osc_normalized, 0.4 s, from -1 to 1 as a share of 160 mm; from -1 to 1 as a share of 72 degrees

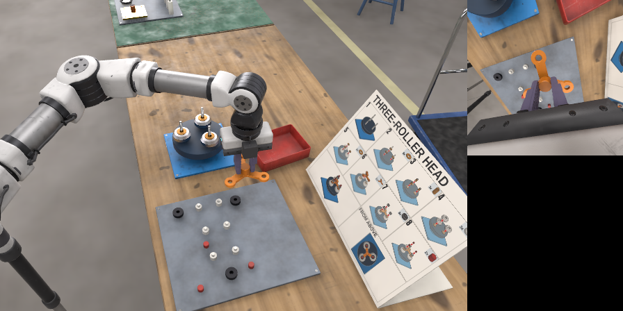R 748 243 144, 0 0 -100, 98 19 0, 23. Base. Camera 706 -386 842, 2 69 -72, 100 -2 1

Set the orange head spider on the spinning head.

[-0.289, 0.472, 0.211, -0.002, 0.002, -0.161, 0.79, 0.000, 0.000, 0.000]
